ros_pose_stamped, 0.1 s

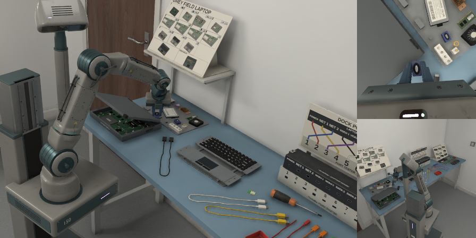R 105 537 107, -24 27 -93, 74 68 1, 21. Base. Camera 1124 -801 1013, -49 73 -48, 80 59 8
pose: {position: {x: 0.1046, y: 0.5367, z: 0.1074}, orientation: {x: -0.395, y: -0.900, z: -0.077, w: 0.166}}
gripper: {position: 0.0211}
base: {forward: 0.0000, left: 0.0000, turn_left: 0.000}

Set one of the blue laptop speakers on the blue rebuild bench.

pose: {position: {x: 0.1179, y: 0.5176, z: 0.1032}, orientation: {x: -0.423, y: -0.887, z: -0.082, w: 0.168}}
gripper: {position: 0.0152}
